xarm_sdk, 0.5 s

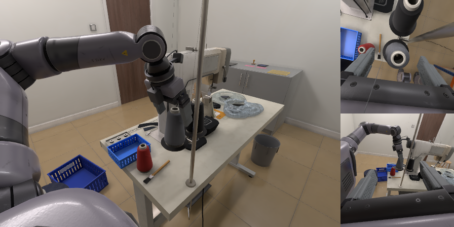R 326 -78 463, 11 99 -7, 93 -7 35, 94. L 424 370 303, 36 3 -93, 6 -100 -1, 94. Camera 122 66 527, 61 64 -46, 72 -69 0
right.set_servo_cartesian([326.0, -78.1, 462.7, 101.3, -69.2, 163.3])
right.set_gripper_position(850)
left.set_servo_cartesian([423.7, 370.0, 303.1, -179.5, -21.1, 3.3])
left.set_gripper_position(850)

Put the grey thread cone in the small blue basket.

right.set_servo_cartesian([325.9, -78.1, 462.8, 101.3, -69.2, 163.4])
left.set_servo_cartesian([430.4, 370.3, 276.0, -179.6, -21.0, 3.7])
left.set_gripper_position(488)
